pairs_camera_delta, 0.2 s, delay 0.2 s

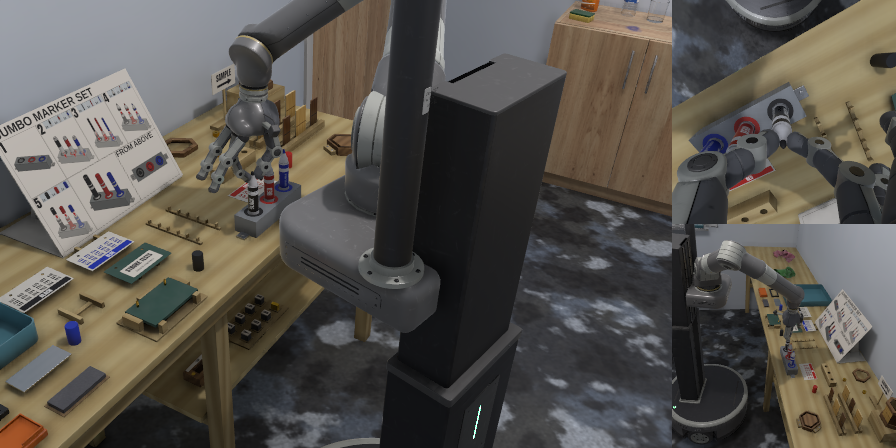R -187 -116 1566, -8 85 52, -85 21 -47, 6, tips 0 -17 176, 30 103 172, 0 13 178, -30 106 171. Camera 1717, 4 -84 -55

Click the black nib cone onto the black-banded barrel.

position x=-1 y=+14 z=+9 grip=-6 thumb thumb_x=+0 thumb_y=+25 thumb_z=-12 index index_x=+0 index_y=-6 index_z=+4 middle middle_x=+0 middle_y=-37 middle_z=-22 ring ring_x=+0 ring_y=-6 ring_z=+3
